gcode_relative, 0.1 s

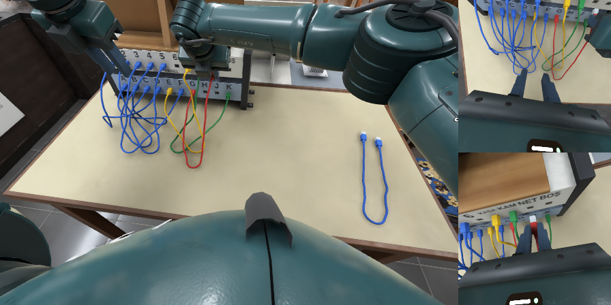R 603 128 165, 60 -1 -80, 0 -100 1, 13. L 451 291 251, 31 -4 -95, -14 -99 0, 30. Base. Head 8 52. Camera 104 11 462, 61 9 -79, 14 -99 0

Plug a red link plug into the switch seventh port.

T1 G91 G1 X0.7 Y-0.7 Z-1.0 A0.0 B0.0 C0.0 S0.0
T2 G91 G1 X-5.8 Y1.7 Z2.7 A0.0 B1.6 C0.0 S30.1
